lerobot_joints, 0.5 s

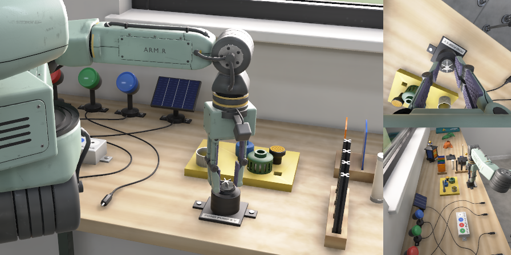R joints -74 105 81 119 -107 -90 -114, 628 84 72, 0 0 -100, -92 39 0, 35. Torso joints 572. Base. Camera 16 -612 576, 55 73 -40, 80 -60 2
{"j1.pos": -73.8, "j2.pos": 104.9, "j3.pos": 81.5, "j4.pos": 119.4, "j5.pos": -107.0, "j6.pos": -89.9, "j7.pos": -114.0, "grip.pos": 29, "t1.pos": 572.0, "forward.pos": 0.0, "left.pos": 0.0, "turn_left.pos": 0.0}

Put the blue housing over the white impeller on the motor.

{"j1.pos": -73.3, "j2.pos": 108.3, "j3.pos": 78.4, "j4.pos": 113.3, "j5.pos": -111.3, "j6.pos": -92.9, "j7.pos": -114.2, "grip.pos": 22, "t1.pos": 571.9, "forward.pos": 0.1, "left.pos": 0.0, "turn_left.pos": 0.0}
